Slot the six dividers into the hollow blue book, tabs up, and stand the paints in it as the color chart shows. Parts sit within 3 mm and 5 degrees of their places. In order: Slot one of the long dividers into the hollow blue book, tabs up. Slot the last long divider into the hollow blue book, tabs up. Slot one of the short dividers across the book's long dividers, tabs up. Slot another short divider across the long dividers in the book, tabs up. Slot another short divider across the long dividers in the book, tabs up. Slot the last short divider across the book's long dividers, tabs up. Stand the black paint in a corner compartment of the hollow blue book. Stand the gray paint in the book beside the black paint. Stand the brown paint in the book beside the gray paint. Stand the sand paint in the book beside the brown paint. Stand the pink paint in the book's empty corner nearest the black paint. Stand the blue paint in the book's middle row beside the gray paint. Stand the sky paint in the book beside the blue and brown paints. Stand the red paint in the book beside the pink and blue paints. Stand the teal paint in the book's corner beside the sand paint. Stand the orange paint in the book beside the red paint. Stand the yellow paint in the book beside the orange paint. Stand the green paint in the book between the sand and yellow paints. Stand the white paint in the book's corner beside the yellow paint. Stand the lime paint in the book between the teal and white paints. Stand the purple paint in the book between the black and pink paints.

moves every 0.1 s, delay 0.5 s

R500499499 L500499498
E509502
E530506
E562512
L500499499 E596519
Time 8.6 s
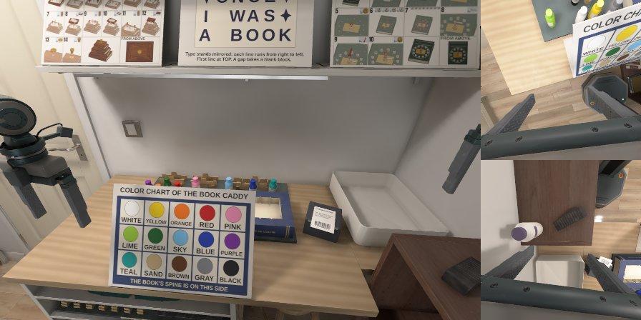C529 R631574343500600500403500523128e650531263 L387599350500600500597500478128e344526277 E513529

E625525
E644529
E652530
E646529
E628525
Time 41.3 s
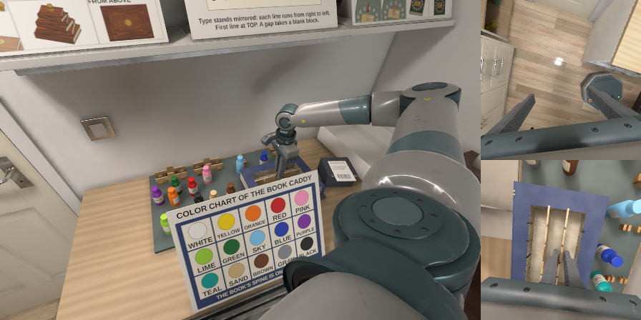C542 R538659402500600500465500594014e604560359 L335594200500600500571500571128e374521125 E455542

R489458501
R471465505
R453477510e467504525
R440490514e453506532
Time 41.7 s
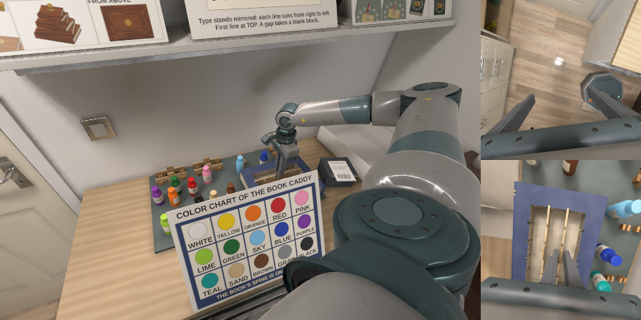C542 R538657402500600500465500594014e604559358 L335594200500600500571500571128e374521125 E455542

R435496516
R435499515
R435500513
R435499513
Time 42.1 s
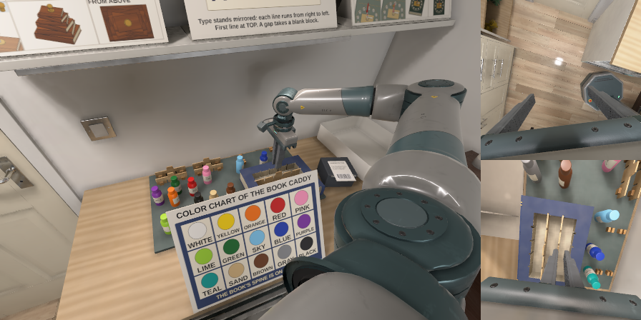C542 R532645404500600500465500594014e604558359 L334594200500600500571500571128e374521125 E455542

R435499514
R435499515
R435499515
R435500514
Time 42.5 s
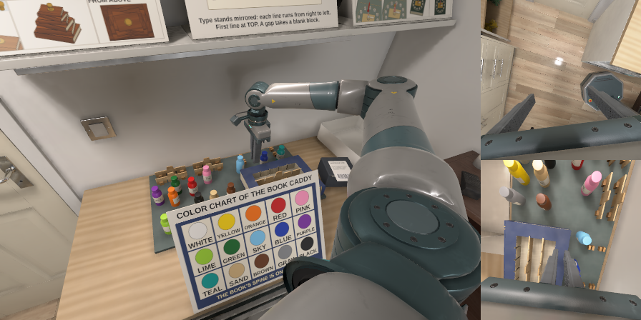C542 R510643409500600499465501594014e587560369 L335594200500600500571500571128e375521124 E455542

R439501513e434504509
R451505511e445504505
R466508508
R483507504
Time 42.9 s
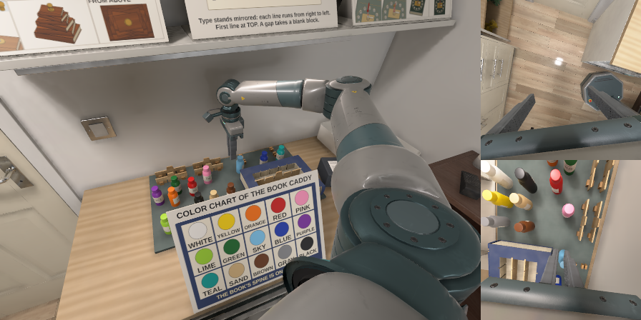C542 R488643414500600499465501594014e566563377 L335594200500600500571500571128e374521124 E455542

hold
hold
hold
hold
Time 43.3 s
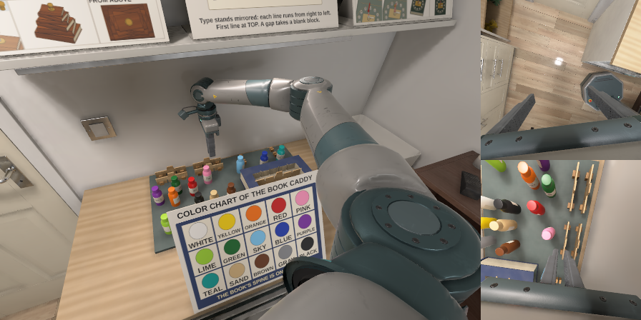C542 R468644419501600499465501594014e545565381 L335594200500600500571500571128e375522124 E455542

R500509500
R499519501
R500534501
R500542501501501501500
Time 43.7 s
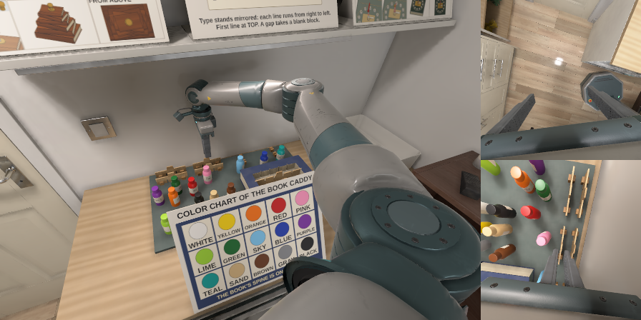C542 R465646419500600500465500594014e540566381 L335594200500600500571500571128e375522124 E455542

R502546500
R501543499
R501533499
R501523499
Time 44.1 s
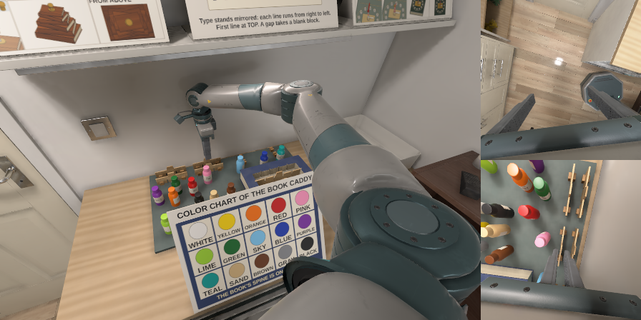C542 R465650420500600500465500594014e540567381 L335594200500600500571500571128e375522124 E455542

R501511500
hold
R501500500
R501499499500500500486
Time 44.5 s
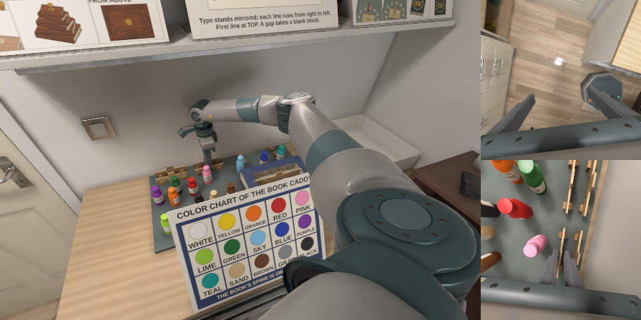C542 R465665420500600500466500594014e537574379 L335594200500600500571500571128e375522124 E455542

hold
hold
hold
R501498500
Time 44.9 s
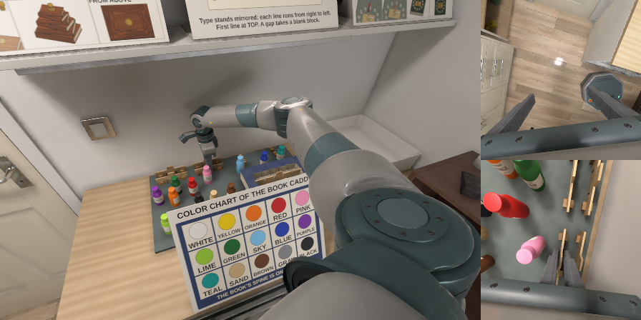C542 R465670420500600501466499594014e536577379 L335594200500600500571500571128e375522124 E455542

R501489500
R501478500500501500500
R504462499500506500500
R508452498500513500500
R519449496500519500500
R528453494499521500500
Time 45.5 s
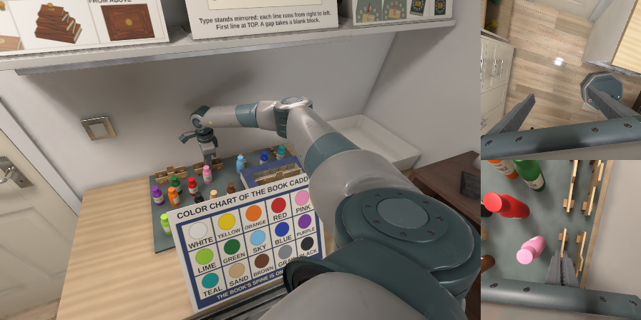C542 R465670420500600500466500594003e536577379 L335594200500600500571500571128e375522124 E455542

R540462492499523500500
R547470490499523500500e545482497
R552479489499524500500
R554484489499523500500
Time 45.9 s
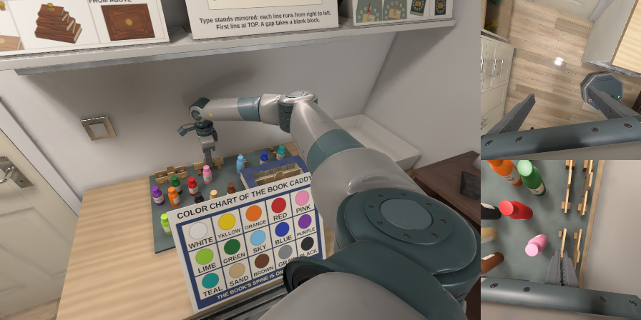C542 R466659420500600501472499596003e540573380 L335594200500600500571500571128e375522124 E455542

R556490489499523500500
R557493489499523500500
R557496488500524500500
R557496488500524500500
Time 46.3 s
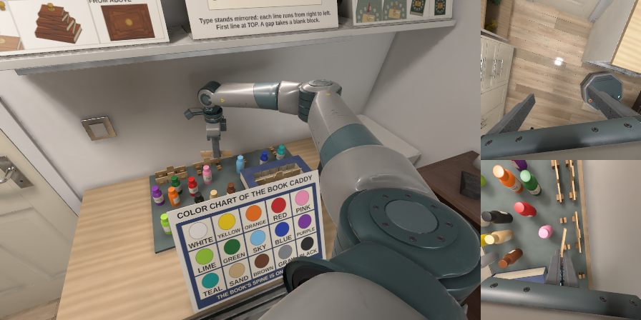C542 R477645417500600501498499600003e553566380 L335594200500600500571500571128e375522124 E455542

R557496488500523500500
R557496489499523500500
R556496489499523500500
R556497489499523500500
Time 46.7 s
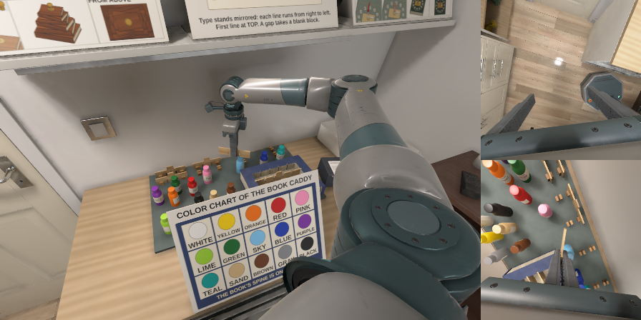C542 R495641414500600501526499597003e572562376 L335594200500600500571500571128e375522124 E455542

R556497488500523500500
R557499488500523500500
R556503488500524500500
R554510489499524500500
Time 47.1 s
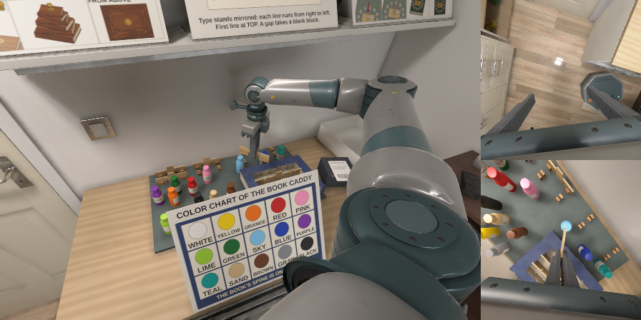C542 R515640410499600501551499586003e589560368 L335594200500600500571500571128e374521124 E455542

R547522490499523500500
R539532492499522500500
R526535495500518499500
R514532497500513499500
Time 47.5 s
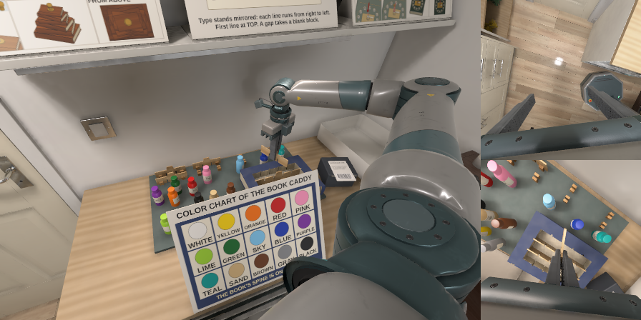C542 R534639406499600501573500568003e604557359 L335594200500600500571500571128e374521124 E455542

R506520499501507500500
R501509499
hold
R500499498500500500500
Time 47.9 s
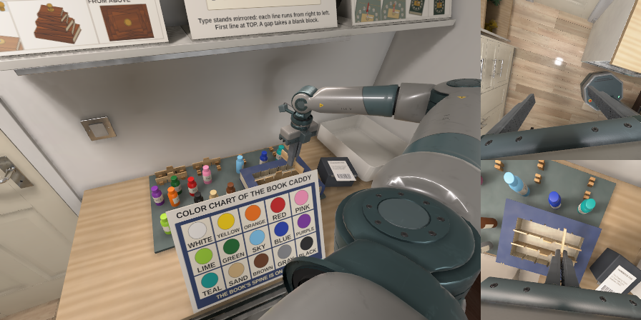C542 R550646403499600500589501546003e613555351 L334594200500600500571500571128e374521125 E455542

R501499499
hold
hold
R500501498498500499500
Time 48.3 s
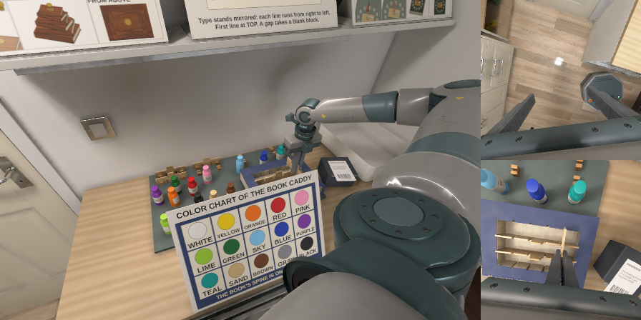C542 R554654403500600500594500535003e613555350 L334594200500600500571500571128e374521125 E455542

R500502497496500498500
R500502498495500498500
R501501499
R502501500499501500500
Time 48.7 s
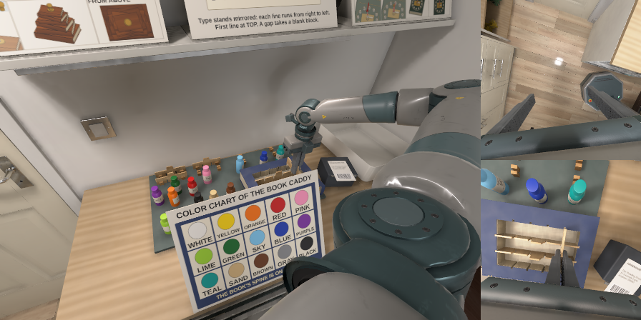C542 R554654403500600500594500534003e613555351 L334594200500600500571500571128e374521125 E455542

R502502500500502500500
R501502501
R499501502501501500500
R499502502
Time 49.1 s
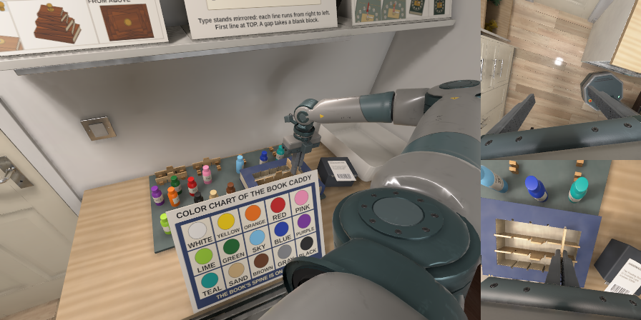C542 R553655402501600497594500534003e612556352 L334594200500600500571500571128e374521125 E455542

hold
R501502500502498501500
R501502500502497501500
R501502500503498501500
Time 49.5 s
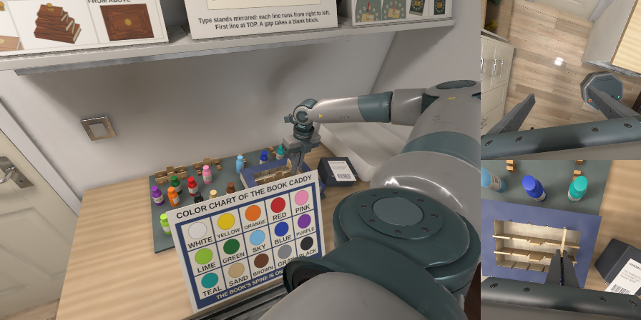C542 R554656403501600496594500533003e611556353 L334594200500600500571500571128e374521125 E455542

R500501499503500501500
R500501498
R500500498501501501500
hold
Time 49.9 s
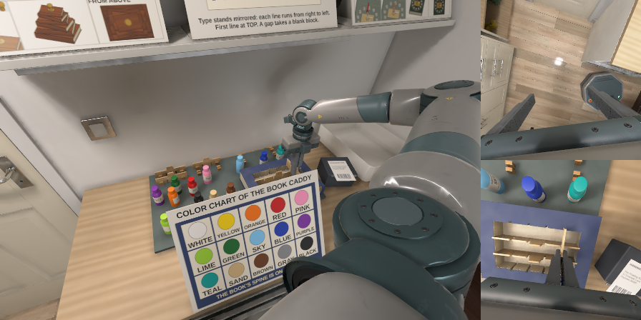C542 R554656403501600497594500533003e611556353 L334594200500600500571500571128e374521125 E455542

hold
R501506499
R501512499
R501517499
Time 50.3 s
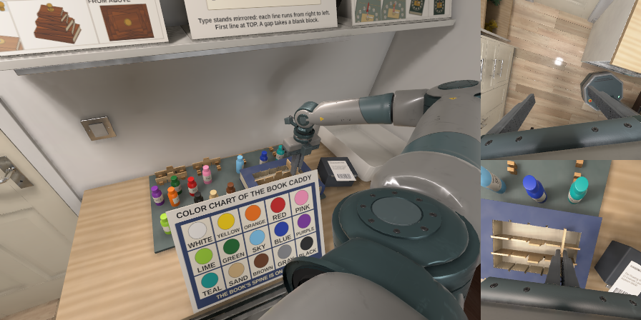C542 R553657403500600500594500534003e612556352 L334594200500600500571500571128e374521125 E455542

R500516500
R500512500501500500500
R500508499501500500510
hold
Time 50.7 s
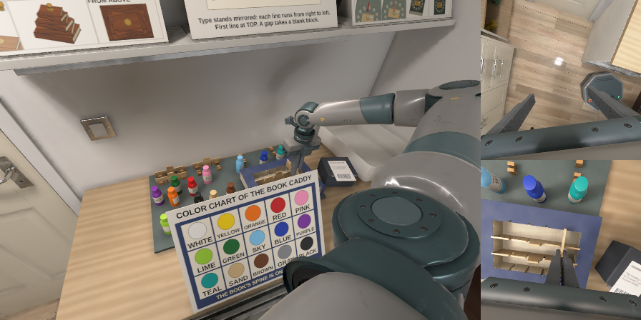C542 R554658403500600500594500534003e612556351 L334594200500600500571500571128e374521125 E455542

hold
hold
R501498499
R501490499
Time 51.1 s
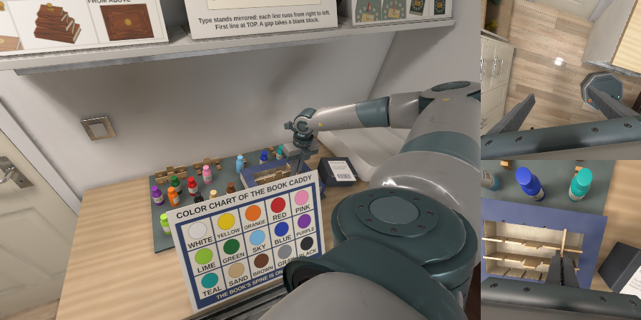C542 R554663403500600500594500534003e611557353 L334594200500600500571500571128e374521125 E455542

R501478499
R500461499
R499449500500498500500
R493446502500491500500
R483450504499484500500
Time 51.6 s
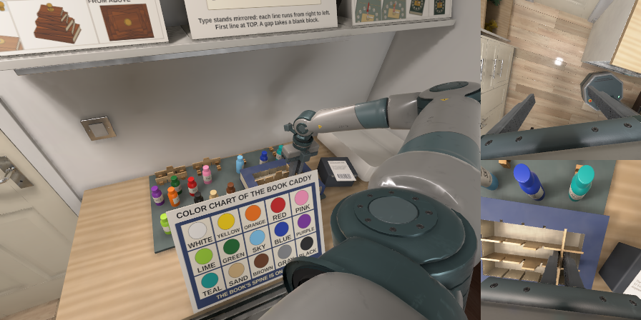C542 R554664403500600500594500534013e610557353 L334594200500600500571500571128e374521125 E455542

R471462507499480500500
R460473510499478500500
R453485512500477500500
R450492512500477500500e464509530
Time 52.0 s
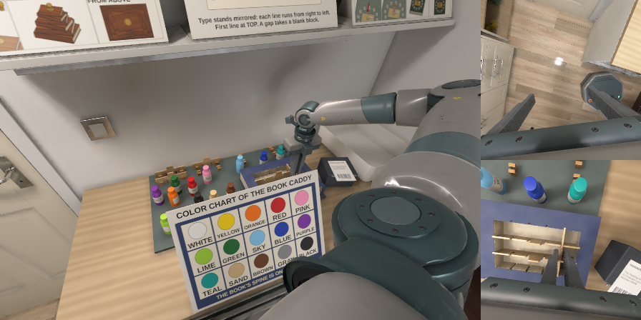C542 R554654403500600501594500534013e613555350 L334594200500600500571500571128e374521125 E455542

R449496512500477500500e461507530 Le500498500
R450497512500478500500
R449497513501478500500
R449498513501478500500
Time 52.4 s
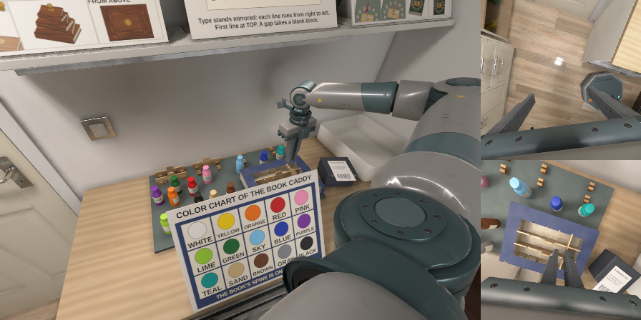C542 R545640405500600500585500553013e610555353 L334594200500600500571500571128e374521125 E455542

R449498513501477500500
R449498513500477500500
R449498513500477500500
R449498513500478500500e451501519
